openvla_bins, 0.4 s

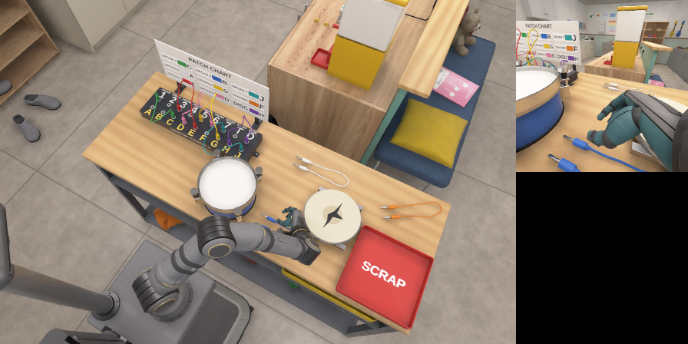R 84 155 1235, -57 4 82, 50 -77 39, 13, tips 13 21 104, 13 57 105, 5 37 62. Base. Camera 1259, 0 -45 -89

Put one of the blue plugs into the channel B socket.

135 143 144 131 124 131 41 128 128 128 128 128 128 128 128 128 128 128 128
